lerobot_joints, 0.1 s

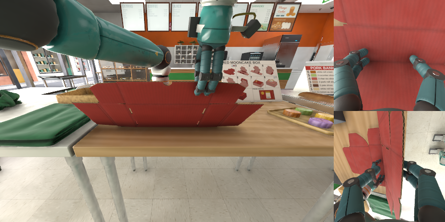R joints 87 46 -56 106 -106 98 75, 490 -87 185, 30 1 -95, -95 1 -30, 39, tips 0 -29 145, 12 27 147, -12 27 147. L joints 91 11 -69 30 -101 83 -53, 606 24 20, 3 1 -100, 0 -100 -1, 92, tips 0 55 146, 12 -54 146, -12 -54 147. Torso joints 477. Base. Head 0 22. Camera 199 -1 228, 93 0 -37, 0 -100 0
{"right_j1.pos": 87.0, "right_j2.pos": 46.1, "right_j3.pos": -55.7, "right_j4.pos": 106.4, "right_j5.pos": -106.2, "right_j6.pos": 98.5, "right_j7.pos": 74.7, "right_grip.pos": 31, "right_thumb_x.pos": 0.0, "right_thumb_y.pos": -28.8, "right_thumb_z.pos": 145.4, "right_index_x.pos": 11.5, "right_index_y.pos": 27.3, "right_index_z.pos": 146.6, "right_middle_x.pos": -11.5, "right_middle_y.pos": 27.0, "right_middle_z.pos": 146.7, "left_j1.pos": 91.0, "left_j2.pos": 11.1, "left_j3.pos": -68.9, "left_j4.pos": 30.0, "left_j5.pos": -100.9, "left_j6.pos": 82.6, "left_j7.pos": -53.4, "left_grip.pos": 73, "left_thumb_x.pos": 0.0, "left_thumb_y.pos": 55.4, "left_thumb_z.pos": 145.6, "left_index_x.pos": 11.5, "left_index_y.pos": -54.3, "left_index_z.pos": 146.3, "left_middle_x.pos": -11.5, "left_middle_y.pos": -54.0, "left_middle_z.pos": 146.7, "t1.pos": 476.8, "forward.pos": 0.0, "left.pos": 0.0, "turn_left.pos": 0.0, "pan.pos": 0.0, "tilt.pos": 22.1}

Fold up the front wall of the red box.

{"right_j1.pos": 83.2, "right_j2.pos": 47.6, "right_j3.pos": -57.5, "right_j4.pos": 117.7, "right_j5.pos": -111.4, "right_j6.pos": 98.0, "right_j7.pos": 83.2, "right_grip.pos": 30, "right_thumb_x.pos": 0.0, "right_thumb_y.pos": -28.7, "right_thumb_z.pos": 145.4, "right_index_x.pos": 11.5, "right_index_y.pos": 26.6, "right_index_z.pos": 146.0, "right_middle_x.pos": -11.5, "right_middle_y.pos": 25.1, "right_middle_z.pos": 146.5, "left_j1.pos": 89.8, "left_j2.pos": 11.9, "left_j3.pos": -68.7, "left_j4.pos": 30.9, "left_j5.pos": -100.8, "left_j6.pos": 81.2, "left_j7.pos": -53.7, "left_grip.pos": 73, "left_thumb_x.pos": 0.0, "left_thumb_y.pos": 54.2, "left_thumb_z.pos": 145.9, "left_index_x.pos": 11.5, "left_index_y.pos": -53.9, "left_index_z.pos": 147.0, "left_middle_x.pos": -11.5, "left_middle_y.pos": -55.8, "left_middle_z.pos": 147.4, "t1.pos": 475.7, "forward.pos": 0.0, "left.pos": 0.0, "turn_left.pos": 0.0, "pan.pos": 0.0, "tilt.pos": 22.2}
